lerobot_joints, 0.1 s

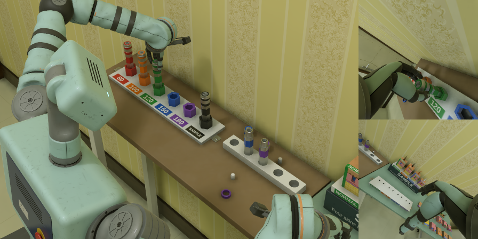R joints 129 134 -83 118 139 -106 47, 317 -471 329, 0 0 -100, 100 0 0, 81, tips 13 -10 103, 18 89 104, 3 90 105. L joints 114 78 -115 100 109 -104 157, 520 411 127, 0 0 -100, -17 -99 0, 32, tips 13 -17 105, 20 -61 106, 5 -61 105. Torso joints 225. Base. Camera -212 -875 1237, 39 63 -67, 82 -57 -5
{"right_j1.pos": 128.7, "right_j2.pos": 134.4, "right_j3.pos": -83.2, "right_j4.pos": 117.7, "right_j5.pos": 139.0, "right_j6.pos": -106.5, "right_j7.pos": 46.5, "right_grip.pos": 100, "right_thumb_x.pos": 12.6, "right_thumb_y.pos": -10.3, "right_thumb_z.pos": 103.3, "right_index_x.pos": 17.8, "right_index_y.pos": 89.0, "right_index_z.pos": 104.3, "right_middle_x.pos": 3.4, "right_middle_y.pos": 89.6, "right_middle_z.pos": 105.3, "left_j1.pos": 113.9, "left_j2.pos": 77.7, "left_j3.pos": -114.9, "left_j4.pos": 100.4, "left_j5.pos": 109.4, "left_j6.pos": -104.0, "left_j7.pos": 156.7, "left_grip.pos": 40, "left_thumb_x.pos": 12.7, "left_thumb_y.pos": -16.6, "left_thumb_z.pos": 104.6, "left_index_x.pos": 20.3, "left_index_y.pos": -61.4, "left_index_z.pos": 105.5, "left_middle_x.pos": 5.1, "left_middle_y.pos": -61.3, "left_middle_z.pos": 104.8, "t1.pos": 224.5, "forward.pos": 0.0, "left.pos": 0.0, "turn_left.pos": 0.0}

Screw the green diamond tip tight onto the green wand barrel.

{"right_j1.pos": 128.7, "right_j2.pos": 134.3, "right_j3.pos": -83.2, "right_j4.pos": 117.7, "right_j5.pos": 138.9, "right_j6.pos": -106.4, "right_j7.pos": 46.5, "right_grip.pos": 100, "right_thumb_x.pos": 12.6, "right_thumb_y.pos": -10.3, "right_thumb_z.pos": 103.3, "right_index_x.pos": 17.8, "right_index_y.pos": 89.0, "right_index_z.pos": 104.3, "right_middle_x.pos": 3.4, "right_middle_y.pos": 89.6, "right_middle_z.pos": 105.3, "left_j1.pos": 113.8, "left_j2.pos": 77.4, "left_j3.pos": -114.9, "left_j4.pos": 100.2, "left_j5.pos": 109.5, "left_j6.pos": -104.0, "left_j7.pos": 156.4, "left_grip.pos": 40, "left_thumb_x.pos": 12.4, "left_thumb_y.pos": -17.1, "left_thumb_z.pos": 104.6, "left_index_x.pos": 20.3, "left_index_y.pos": -60.5, "left_index_z.pos": 105.5, "left_middle_x.pos": 5.1, "left_middle_y.pos": -61.3, "left_middle_z.pos": 104.8, "t1.pos": 224.5, "forward.pos": 0.1, "left.pos": -0.1, "turn_left.pos": 0.0}
